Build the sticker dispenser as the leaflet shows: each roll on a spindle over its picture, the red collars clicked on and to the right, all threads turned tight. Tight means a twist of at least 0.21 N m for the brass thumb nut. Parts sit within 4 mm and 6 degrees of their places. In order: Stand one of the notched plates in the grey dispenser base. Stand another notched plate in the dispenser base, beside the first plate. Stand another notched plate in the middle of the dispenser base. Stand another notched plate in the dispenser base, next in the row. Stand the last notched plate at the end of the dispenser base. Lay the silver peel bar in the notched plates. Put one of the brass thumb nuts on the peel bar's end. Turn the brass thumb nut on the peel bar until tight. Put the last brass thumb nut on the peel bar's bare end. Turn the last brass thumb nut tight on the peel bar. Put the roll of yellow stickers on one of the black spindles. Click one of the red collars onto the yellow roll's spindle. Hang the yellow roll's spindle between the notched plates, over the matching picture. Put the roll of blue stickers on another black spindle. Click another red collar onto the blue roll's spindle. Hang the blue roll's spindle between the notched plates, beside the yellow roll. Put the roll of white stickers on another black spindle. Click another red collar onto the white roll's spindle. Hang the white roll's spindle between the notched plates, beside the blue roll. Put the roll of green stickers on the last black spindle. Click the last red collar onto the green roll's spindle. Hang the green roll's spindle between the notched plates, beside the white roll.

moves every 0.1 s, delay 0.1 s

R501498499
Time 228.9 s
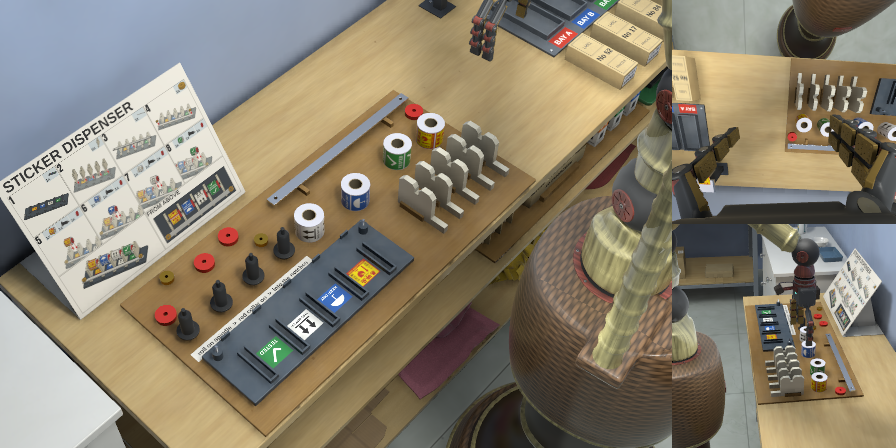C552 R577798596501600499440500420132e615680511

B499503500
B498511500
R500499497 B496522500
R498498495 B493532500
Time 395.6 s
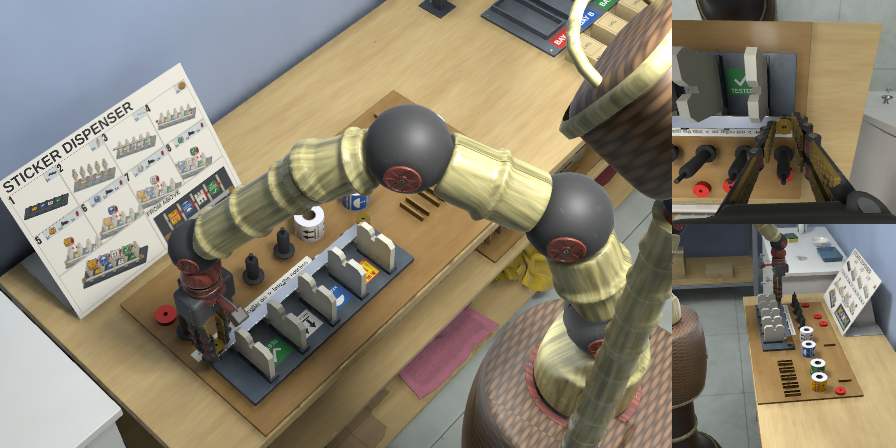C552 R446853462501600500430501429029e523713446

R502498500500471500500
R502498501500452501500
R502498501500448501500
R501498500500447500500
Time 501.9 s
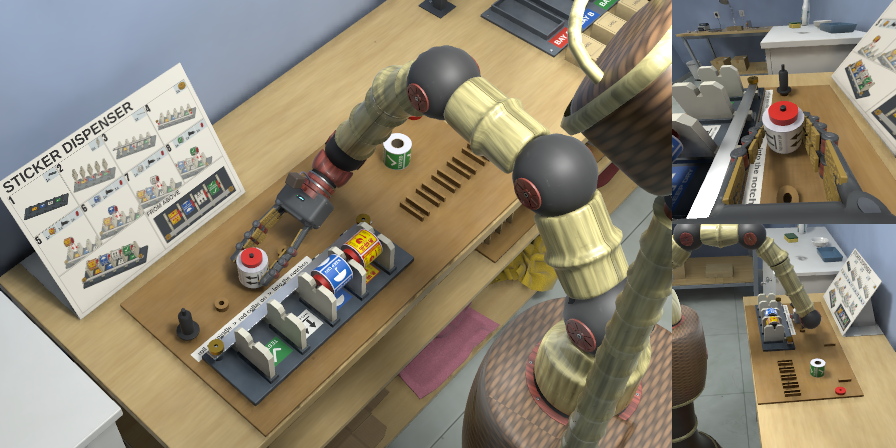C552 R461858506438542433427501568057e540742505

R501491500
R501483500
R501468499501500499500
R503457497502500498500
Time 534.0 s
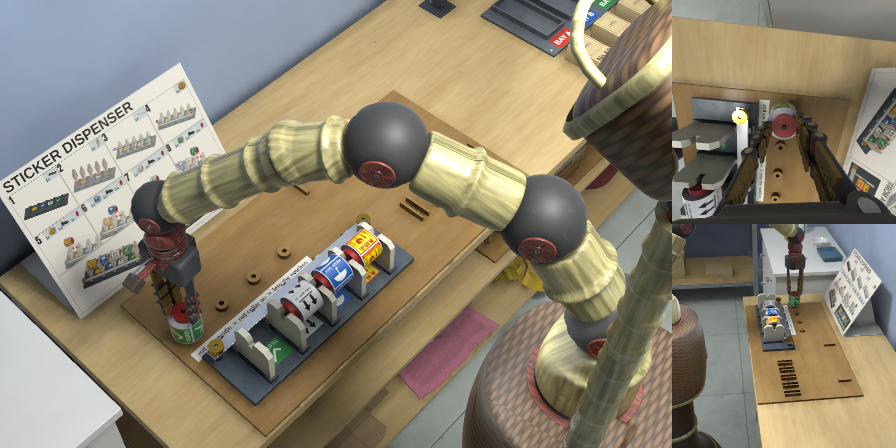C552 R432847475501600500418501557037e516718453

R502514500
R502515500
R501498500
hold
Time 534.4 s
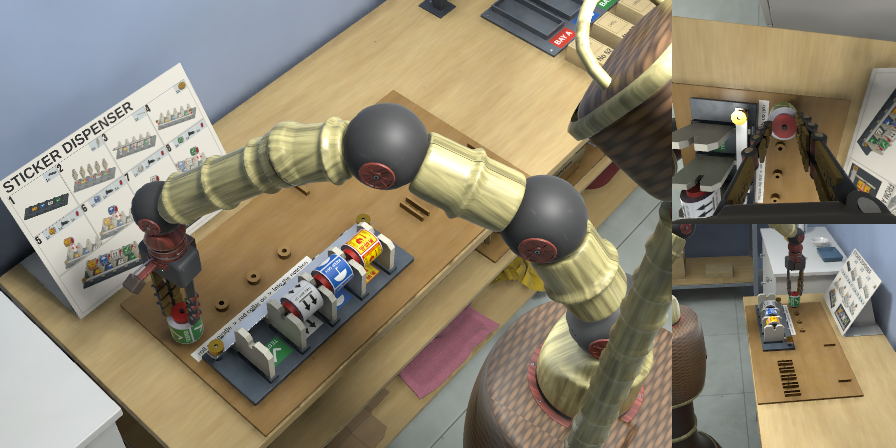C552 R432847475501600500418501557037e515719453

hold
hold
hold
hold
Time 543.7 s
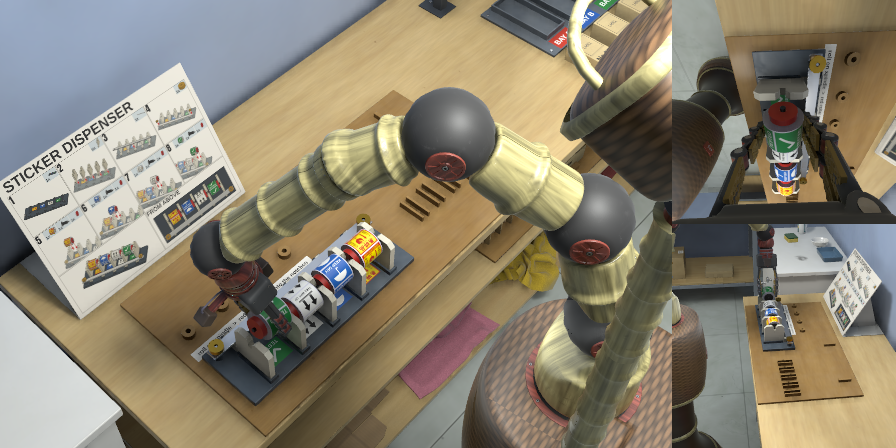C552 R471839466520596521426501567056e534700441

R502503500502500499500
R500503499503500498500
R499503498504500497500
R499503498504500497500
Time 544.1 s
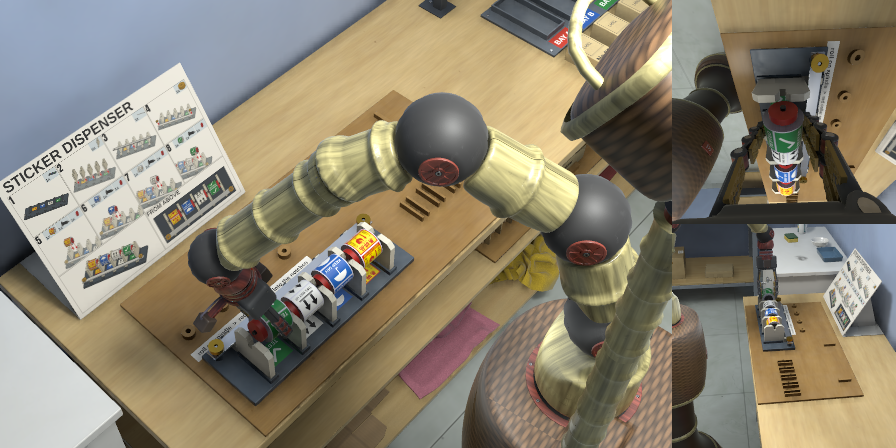C552 R471841466523594524426501568056e532702440

R500503498504500497500
R501503499504500496500
R501503500503500497500
R501505500502500498500
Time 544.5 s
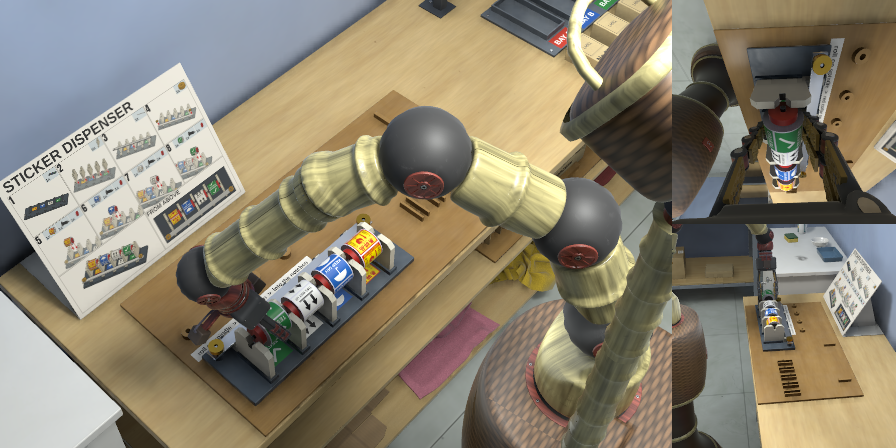C552 R470843465528591529426501568056e527705438

R502504500
R502504500
R502503500
R501504500
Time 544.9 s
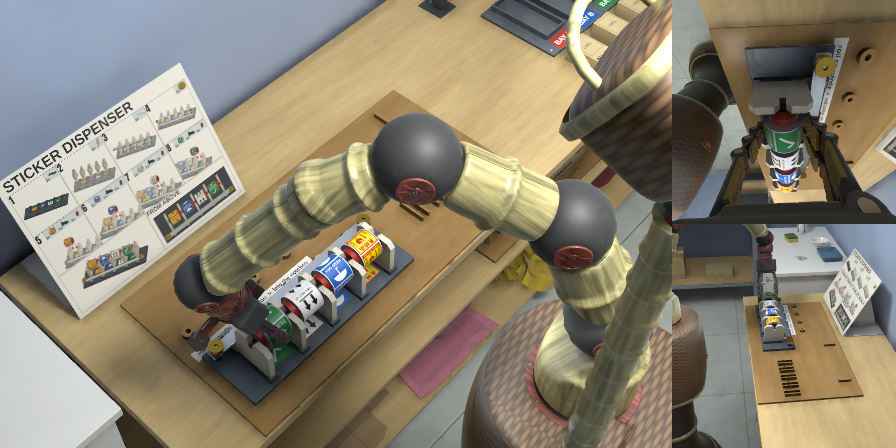C552 R470846465529591531426501568056e525707438

R501504500
hold
hold
hold
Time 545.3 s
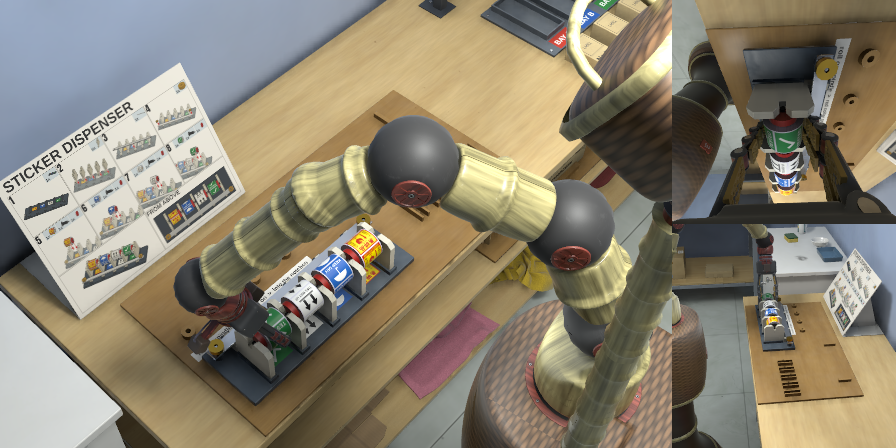C552 R470847465529591531426501568056e524709438

hold
hold
R501499500500500500513
hold
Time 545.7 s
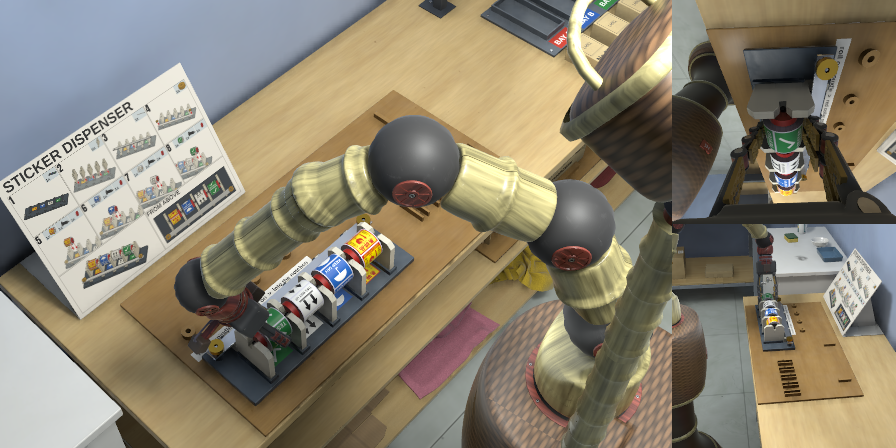C552 R470847465529591531426501568056e524709438

hold
hold
hold
hold
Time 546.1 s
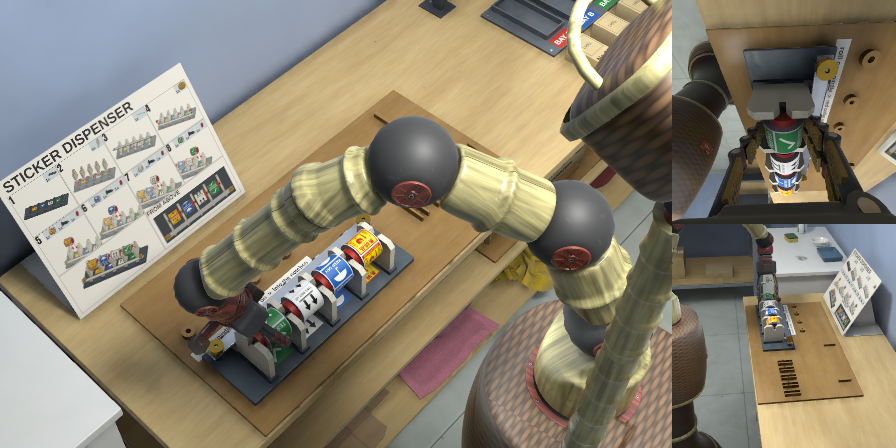C552 R470847465529591531426501568065e524709438

hold
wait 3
R502492500
R502484500
R502472500499500501500
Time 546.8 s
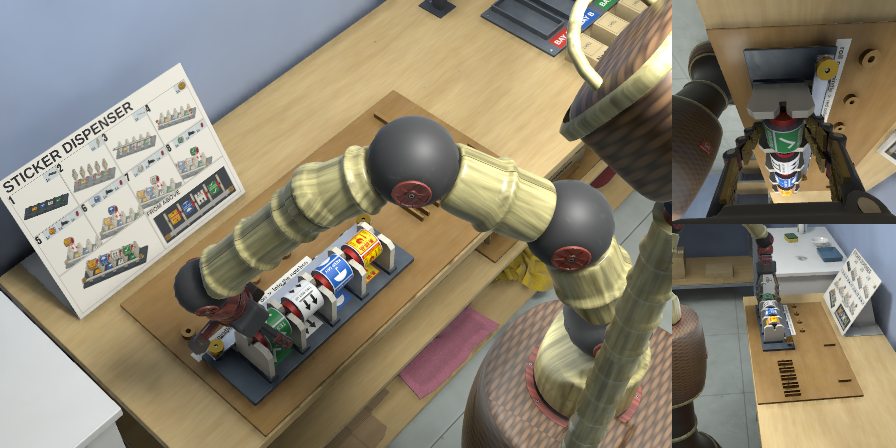C552 R470847465529591531426501568070e524708438

R502462500498500502500
R500457501494500506500
R501459500489500510531
R501462500487500512500
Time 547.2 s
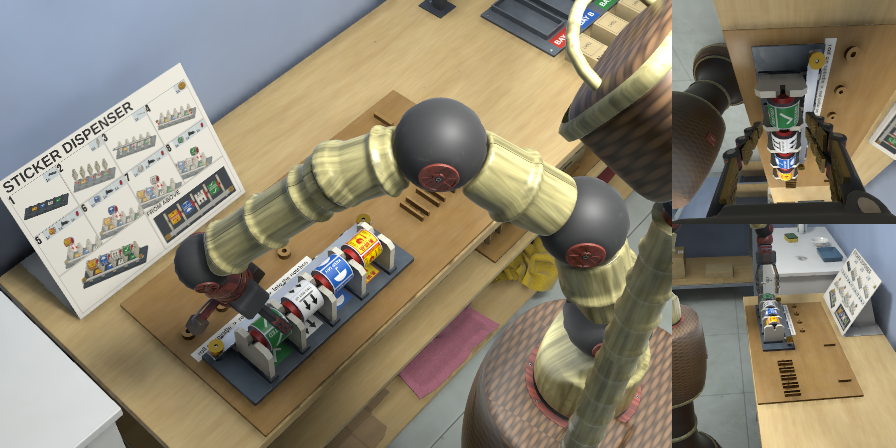C552 R470833465525593527426500567070e533700438

R501464500486500512500
R500468500487500511500
R500471500489501509500
R500479499492501507500
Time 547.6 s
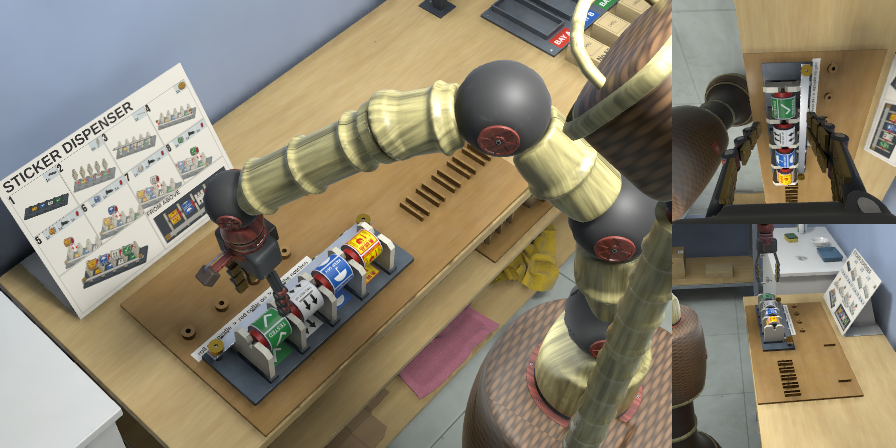C552 R470818465508599508426500567076e550690442

R500486499495500504500
hold
R502497500499500501500
hold
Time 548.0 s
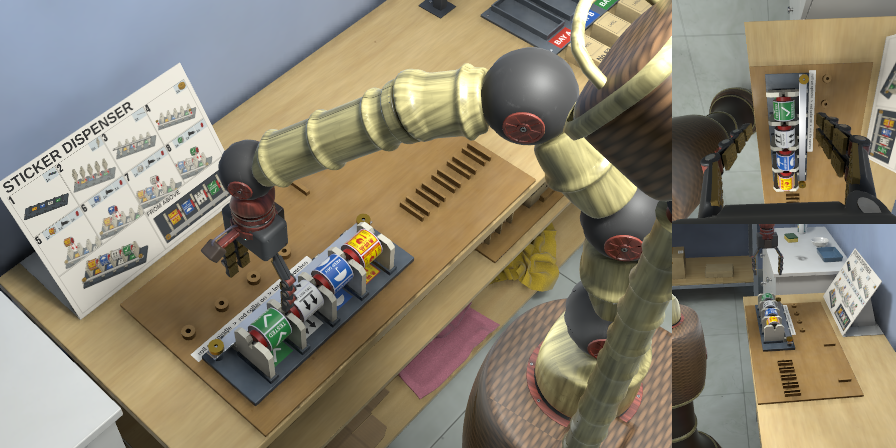C552 R469813464501600500426501567101e555687442

hold
hold
hold
hold
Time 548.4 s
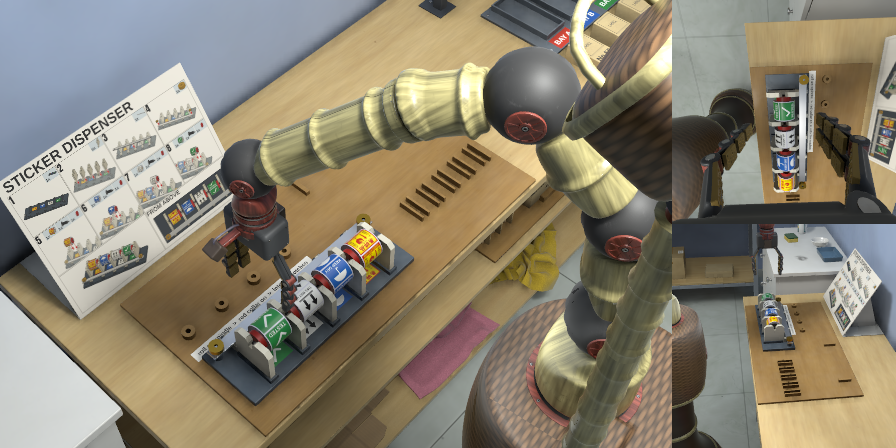C552 R469812464500600500426500568100e556687442

hold
hold
hold
hold
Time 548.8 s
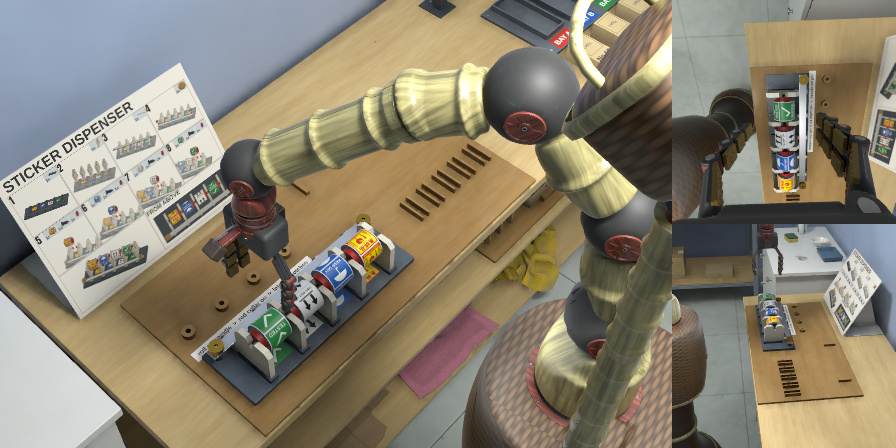C552 R469813464501600500426501568101e556687442

hold
hold
hold
hold
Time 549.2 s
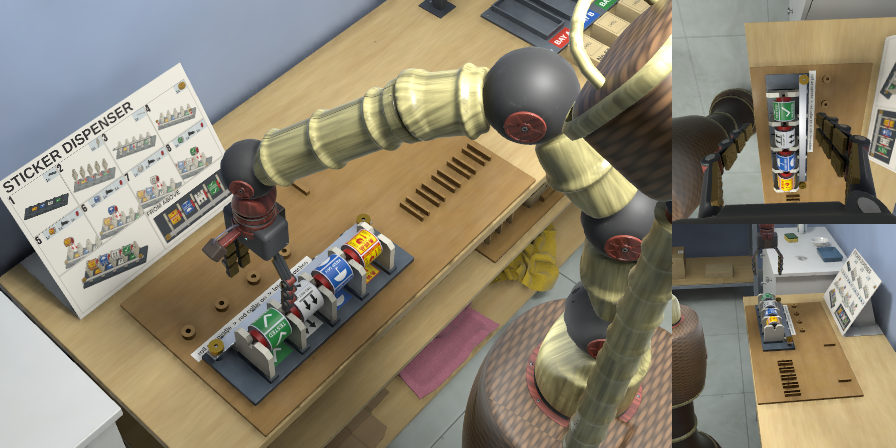C552 R469813464500600500426501568101e556687442

done
